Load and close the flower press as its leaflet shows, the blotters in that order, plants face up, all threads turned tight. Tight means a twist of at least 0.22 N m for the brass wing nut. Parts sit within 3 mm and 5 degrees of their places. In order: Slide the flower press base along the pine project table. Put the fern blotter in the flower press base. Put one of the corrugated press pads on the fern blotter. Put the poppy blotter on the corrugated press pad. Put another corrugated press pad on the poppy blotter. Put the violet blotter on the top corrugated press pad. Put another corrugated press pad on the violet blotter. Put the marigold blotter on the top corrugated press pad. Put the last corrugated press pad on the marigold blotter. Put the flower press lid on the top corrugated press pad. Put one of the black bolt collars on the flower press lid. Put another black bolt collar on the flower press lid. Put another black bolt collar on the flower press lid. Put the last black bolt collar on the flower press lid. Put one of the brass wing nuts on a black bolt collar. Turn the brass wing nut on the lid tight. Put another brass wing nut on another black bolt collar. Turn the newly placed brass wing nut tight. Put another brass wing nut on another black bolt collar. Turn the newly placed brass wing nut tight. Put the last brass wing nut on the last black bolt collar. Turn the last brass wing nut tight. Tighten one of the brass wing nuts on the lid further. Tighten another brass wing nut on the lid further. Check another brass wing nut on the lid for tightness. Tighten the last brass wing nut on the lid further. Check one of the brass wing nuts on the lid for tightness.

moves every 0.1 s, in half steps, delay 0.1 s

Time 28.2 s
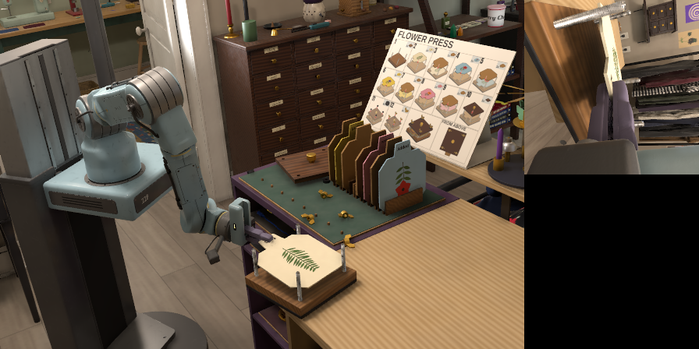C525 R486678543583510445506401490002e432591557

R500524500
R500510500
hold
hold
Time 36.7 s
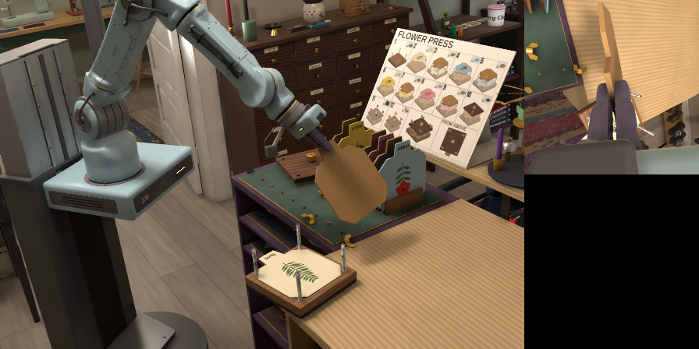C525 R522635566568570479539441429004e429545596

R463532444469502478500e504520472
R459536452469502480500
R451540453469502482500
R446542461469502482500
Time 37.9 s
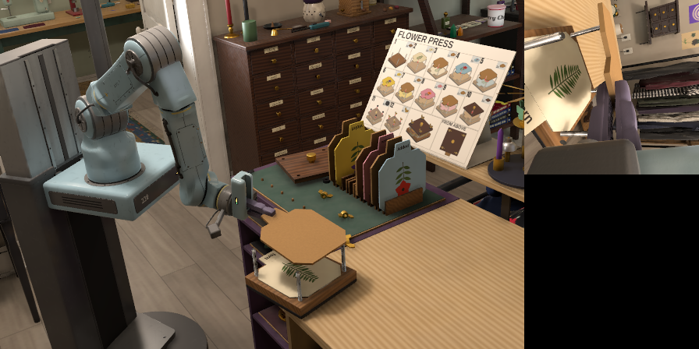C525 R488661544583514446508401486004e433573568

R496502498
hold
hold
R500512500
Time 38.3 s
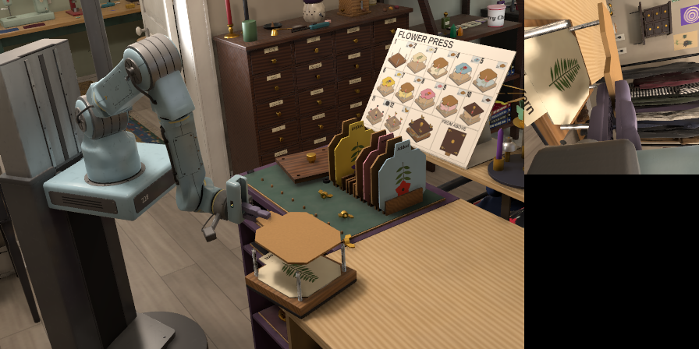C525 R486662544583511446507401490004e433576566

R500526500498500500500
R500548500498500498500
R500564500e506570466
R500566500
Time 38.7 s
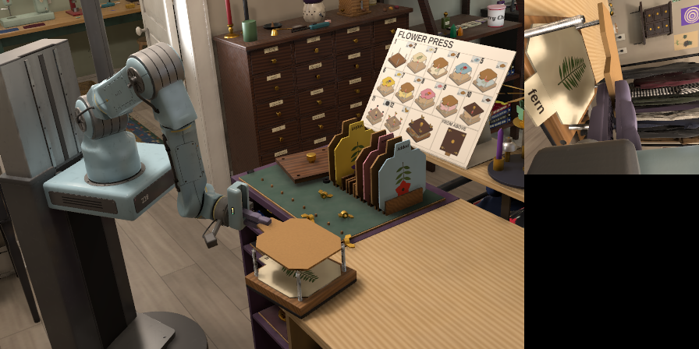C525 R486668544583511446507401491004e434582563

R500558500498500500500
R500544500
R500526500
R500510500
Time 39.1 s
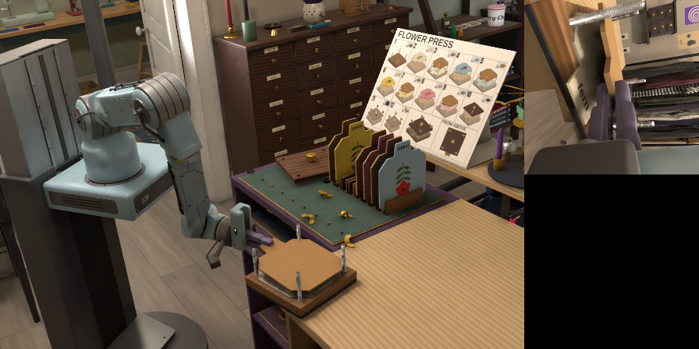C525 R486681544583510446506401492004e436595558

hold
hold
hold
R500500500500500500510
R500500500500500500507
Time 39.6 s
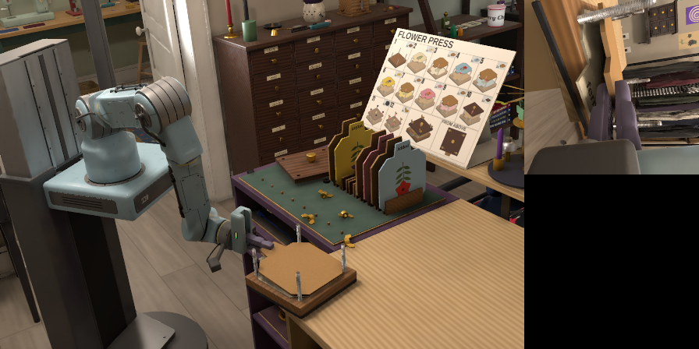C525 R486682544583510446506401492004e436597558

hold
hold
hold
hold
R492502508
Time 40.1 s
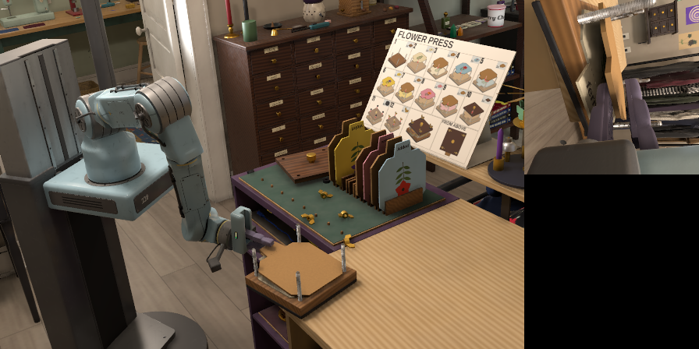C525 R486682544583510446506401492013e436597558

R483504519
R472504532
R470500536
R493488514506500500500
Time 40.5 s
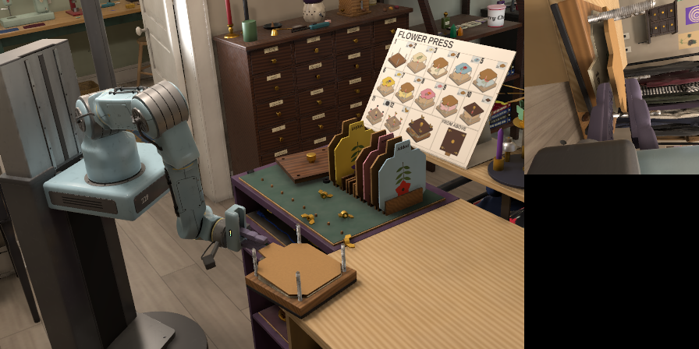C525 R481683549583510445507401492013e434598556

R523472489512502501500
R553454471518504503500
R570438464526508505500
R582428466530508506500
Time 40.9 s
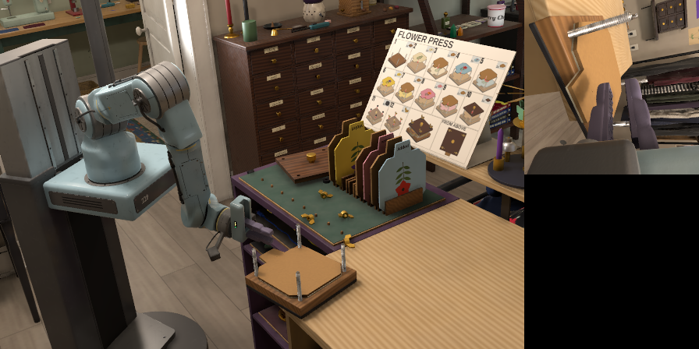C525 R488675546582517445507402481013e436589560

R585428475530506508500
R585430479528504508500
R583434488528502508500
R588434495531502510500
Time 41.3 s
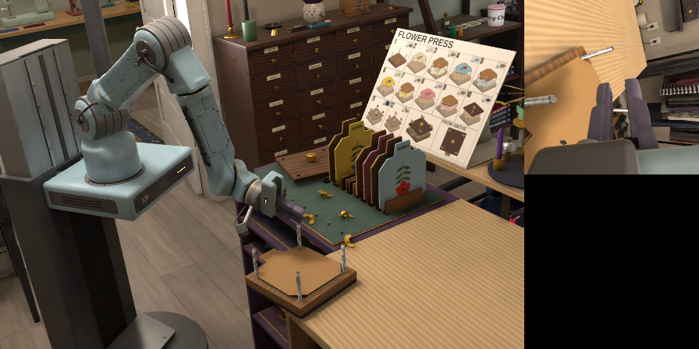C525 R506660540579533448511409460013e438569576

R588440505533500510500
R593444515533500512500
R591450521533500514500
R592458535535498514500
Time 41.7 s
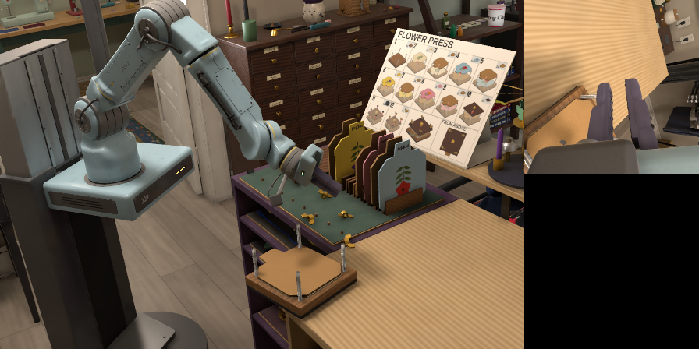C525 R526647542575551458518423439013e438560585

R593466545535496514500
R591474557537494518500
R586484572537494520500
R576494582537492520500
